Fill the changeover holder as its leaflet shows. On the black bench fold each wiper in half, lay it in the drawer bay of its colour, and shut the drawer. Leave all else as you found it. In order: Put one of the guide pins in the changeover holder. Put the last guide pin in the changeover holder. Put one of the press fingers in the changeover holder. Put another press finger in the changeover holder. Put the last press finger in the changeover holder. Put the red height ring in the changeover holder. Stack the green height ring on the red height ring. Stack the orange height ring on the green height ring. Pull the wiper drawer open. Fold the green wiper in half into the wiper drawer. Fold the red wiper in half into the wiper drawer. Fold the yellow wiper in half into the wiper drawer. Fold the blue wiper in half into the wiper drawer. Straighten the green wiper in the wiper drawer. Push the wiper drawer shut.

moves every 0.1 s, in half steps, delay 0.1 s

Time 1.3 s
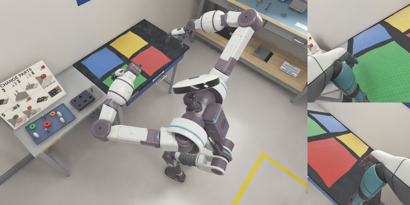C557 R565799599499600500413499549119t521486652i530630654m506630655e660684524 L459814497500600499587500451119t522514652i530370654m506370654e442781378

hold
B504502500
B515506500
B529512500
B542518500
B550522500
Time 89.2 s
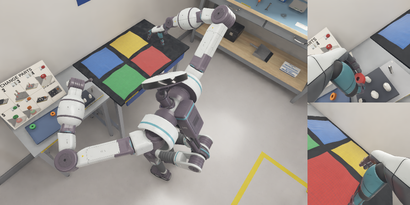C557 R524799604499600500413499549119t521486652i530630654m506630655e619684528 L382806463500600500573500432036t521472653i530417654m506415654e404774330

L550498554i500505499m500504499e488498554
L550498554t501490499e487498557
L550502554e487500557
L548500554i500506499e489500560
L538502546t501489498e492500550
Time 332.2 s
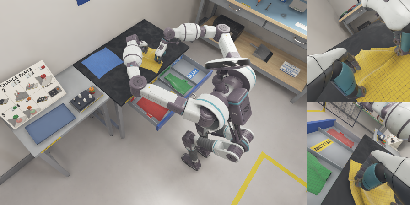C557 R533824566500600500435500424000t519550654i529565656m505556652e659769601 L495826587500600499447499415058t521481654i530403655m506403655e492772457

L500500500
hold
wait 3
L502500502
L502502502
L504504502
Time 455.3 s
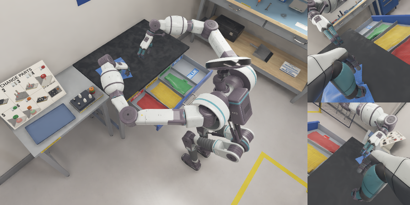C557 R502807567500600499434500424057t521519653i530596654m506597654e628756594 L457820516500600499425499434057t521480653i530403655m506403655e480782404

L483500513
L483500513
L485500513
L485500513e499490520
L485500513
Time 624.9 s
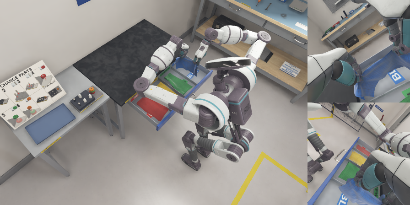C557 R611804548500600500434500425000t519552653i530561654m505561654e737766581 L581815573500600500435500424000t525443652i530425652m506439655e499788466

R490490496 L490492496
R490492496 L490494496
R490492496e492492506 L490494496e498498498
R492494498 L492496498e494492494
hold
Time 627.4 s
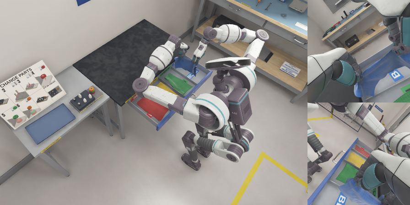C557 R608802546500600500434500425000t519552653i530561654m505561654e732764584 L579813572500600500435500424000t525443652i530425652m506439655e498787464

hold
R498502500 L496502498
R496504500 L492506496
R494506498 L490508496
R494508498 L490506496
R496508500 L490506496
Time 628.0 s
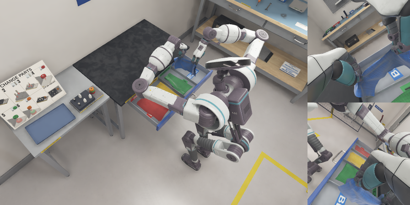C557 R607803546500600500434500425000t519552653i530561654m505561654e732764584 L577814571500600500435500424000t525443652i530425652m506439655e497788463

R498508500 L492506496
R498508500 L494508496
R498508500 L494508498
R498508500 L494510498500502500500
R498510500 L494510498
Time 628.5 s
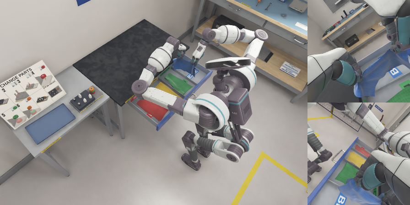C557 R606805546500600500434500425000t519552653i530561654m505561654e731765584 L576815570500600500435500424000t525443652i530425652m506439655e496789461

R498510500 L496510498
R500510498 L500510500
R502510498 L502510500
R502512500 L502512500
R502512500 L502514500
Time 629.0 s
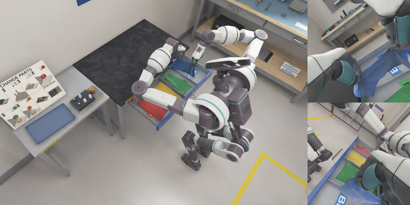C557 R606807546500600500434500425000t519552653i530561654m505561654e731765584 L575818570500600500434500425000t525443652i530425652m506439655e496791460

R502512498 L502514500
R502512498 L502512502
R504514498 L504512500
R504516498 L506512500
R506516496 L506510498
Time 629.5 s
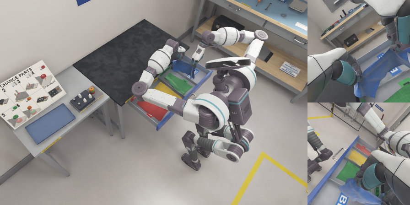C557 R607811546500600500434500425000t519552653i530561654m505561654e732766584 L576821570500600500434500425000t525443652i530425652m506439655e497793460

R510516494 L510506496
R514518493 L514506495
R518520491 L518506495
R520520491 L518506495
R520520491 L520504495e502494506
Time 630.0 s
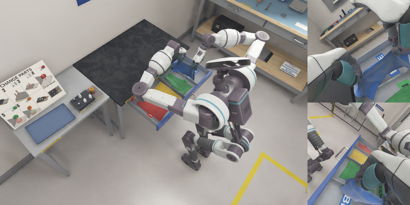C557 R610816544500600500434500425000t519552653i530561654m505561654e735767582 L579823569500600500434500425000t525443652i530425652m506439655e497794461

R518520491 L520504495
R518520491 L518504497
R516520493 L518506499
R514520499 L518506505
R514520505 L518508509
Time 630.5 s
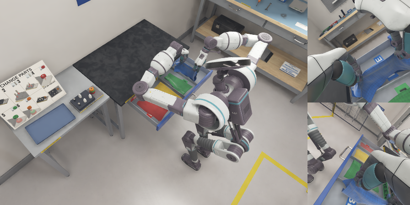C557 R615821542500600500434500425000t519552653i530561654m505561654e740767578 L584825568500600500434500425000t525443652i530425652m506439655e498794462

R516520509 L517508513
R518518509 L517508513
R519514513 L517508515
R519512515 L519510515
R519512517 L519510517
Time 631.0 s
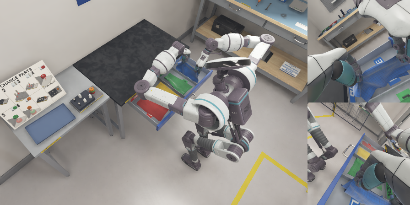C557 R619826544500600500434500425000t519552653i530561654m505561654e745767575 L588827571500600500434500425000t525443652i530425652m506439655e501795466

R519512519 L517510517
R519514519 L517510517
R519514519 L519510517
R519516519 L519514517
R519518519 L519518519
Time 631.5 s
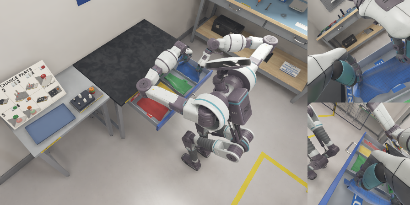C557 R624829549500600500434500425000t519552653i530561654m505561654e750767570 L593829575500600500434500425000t525443652i530425652m506439655e505796471

R519520519 L519520519
R519520517 L517520517
R517520515e513506489 L517520515e513502515
R515518515 L517520515
R513518515 L513520513
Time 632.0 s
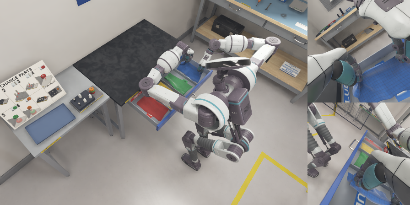C557 R629835553500600500434500425000t519552653i530561654m505561654e754767567 L598835580500600500434500425000t525443652i530425652m506439655e509798476

R514520511 L514522511
R512520511 L512520511
R512518511 L512518511
R510516508 L510516508
R508514506 L508514506
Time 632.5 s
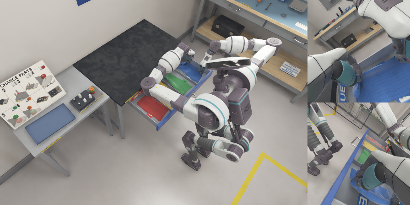C557 R632840557500600500434500425000t519552653i530561654m505561654e756767564 L601840583500600500434500425000t525443652i530425652m506439655e512801478

R508514506 L506512506
R508512504 L506512504
R506512504 L506512504
R506510504 L506512504
R504510504 L506510504
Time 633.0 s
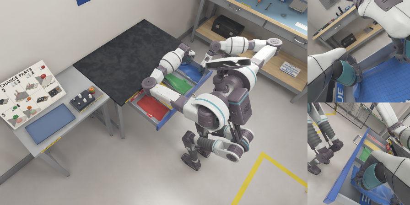C557 R634843558500600500434500425000t519552653i530561654m505561654e757767564 L603843584500600500434500425000t525443652i530425652m506439655e514803479

R504508502 L504508502
R504508502 L502508502
R504506502 L502508502
R502506502 L502506502
R502506502 L502506500
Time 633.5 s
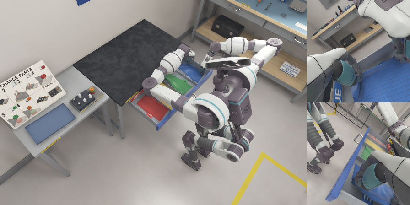C557 R635845559500600500434500425000t519552653i530561654m505561654e757766563 L604846585500600500434500425000t525443652i530425652m506439655e515804480

hold
hold
hold
R498500502 L498498502
L498498504
R496500504 L496498504
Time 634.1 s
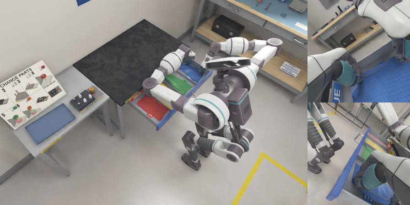C557 R635846559500600500434500425000t519552653i530561654m505561654e757766563 L604846585500600500434500425000t525443652i530425652m506439655e515805480

R494498504 L496500504
R494498504 L494498506
R492498506 L494498508498498500500
R492498506 L492498508
R492498506 L492498508
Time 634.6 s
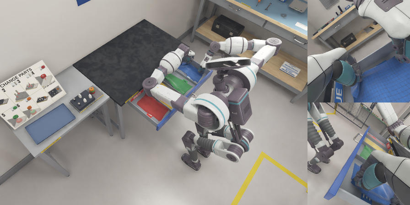C557 R634846560500600500434500425000t519552653i530561654m505561654e756767565 L603846587500600500434500425000t525443652i530425652m506439655e515804480

R492498506 L492498508
R492498506 L492498508
R494500506 L494498506
R496500506 L494498504
R496500504 L496498504
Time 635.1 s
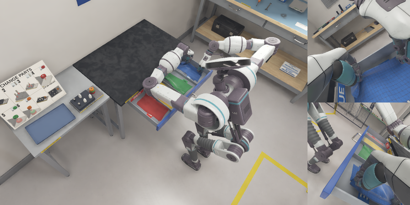C557 R632845562500600500434500425000t519552653i530561654m505561654e754767567 L601845589500600499434500425000t525443652i530425652m506439655e516804481

R496498502 L496500504
hold
hold
hold
Rt506526489i499483493m501493496 L500498500t500479490i499510497m500507495
R498498500t504510495i500498498m501503498 L498496498t498495496i499504499m500497498
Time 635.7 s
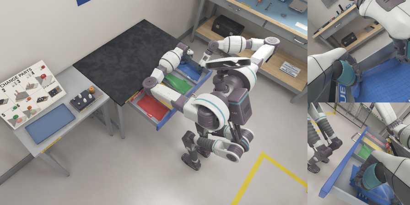C557 R631845562500600500434500425000t519552653i530561654m505561654e753767567 L600845589500600499434500425000t525443652i530425652m506439655e516804481

R498496498t503492499i500513500m501514500 L498496498t497513500i500498501m500486500
R498494498t502484500i500517500m501518500 L498496498t497520501i500496502m500482501
R498496498t502482501i500515500m500517501 L498494498t496523502i500495502m500482501e494490500
R498496498t500489501m500508500 L498494498t498513501i500497501m500491500
R500494500t500497500m500502500 L498496500t500504501m500498500
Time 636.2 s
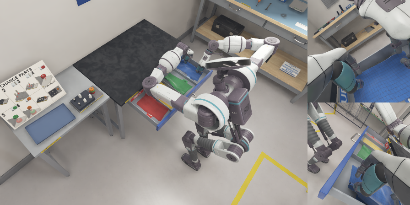C557 R631844562500600500434500425021t521537653i530577654m506580654e753767567 L600844589500600500434500424022t521462653i530421654m506421654e515803481

R500494500t500501500i500501500m500499500 L500496500
R500492500 L500492500
R500490500 L502490500t500499500
R500488500 L500486500
R500486500 L500484500
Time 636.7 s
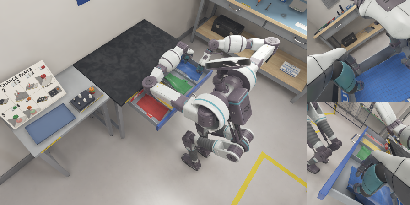C557 R631842562500600500434500425023t521536653i530579654m506580654e753767567 L600842589500600499434500424023t522464653i530421654m506420654e514801481

R502480502 L500480502
R502476502 L504476502
R502472502 L504470502
R502468502 L502468502
R502466502 L500468500
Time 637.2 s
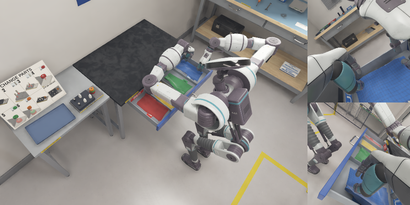C557 R631836562500600500434500425023t521537653i530579654m506580654e754767566 L600836589500600500435500424023t521463653i530421654m506420654e514799482

R500468500 L500468500
R500474500 L500470500
R500478500 L502476500
R500484500 L502486500
R498490500 L500492500
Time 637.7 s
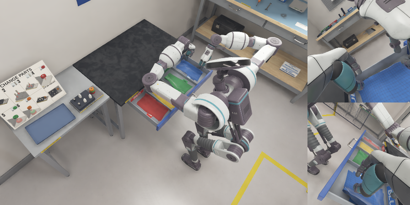C557 R631828562500600500434500425023t521537653i530579654m506580654e755766565 L601828589500600500435500424023t521463653i530421654m506420654e514795483

L500496500
L500498500e498490500
Re500508502
hold
hold
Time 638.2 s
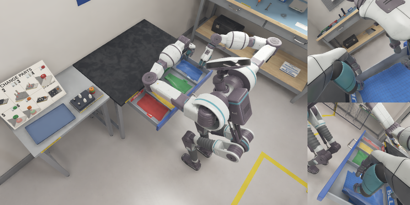C557 R631828562500600500434500425023t521537653i530579654m506580654e755767566 L600827589500600499435500424023t521463653i530421654m506420654e514793483

hold
B499500500
B492500500
B479500500
R504498496 B464500500
L506494494502500502500 B451500500
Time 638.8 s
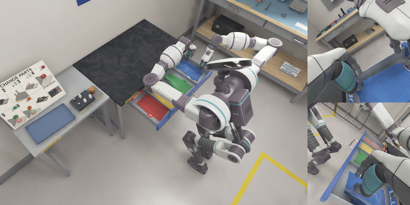C557 R634828560500600499434500425023t521537653i530579654m506580654e758767563 L604828586501600499435500424023t521463653i530421654m506420654e517793481

L506494494 B442500500
R504498498502500500500 B438500500
B439500500
B445500500
R498500500 B454500500
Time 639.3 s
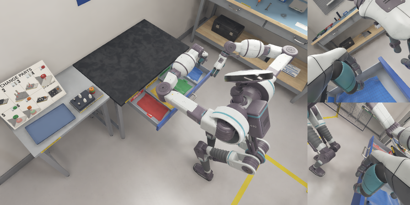C557 R658828539500600501434500425023t521537653i530579654m506580654e780767544 L627827565499600500435500424023t521463653i530421654m506420654e538793462

B467500500
B482500500
hold
R494504506
hold
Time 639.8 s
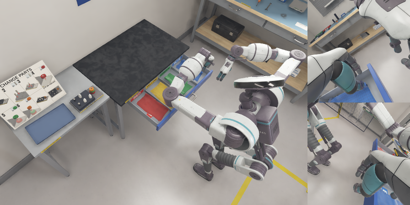C557 R667827530500600501434500425023t521537653i530579654m506580654e791767533 L636827557499600500435500424023t521463653i530421654m506420654e550793452

hold
hold
hold
hold
hold
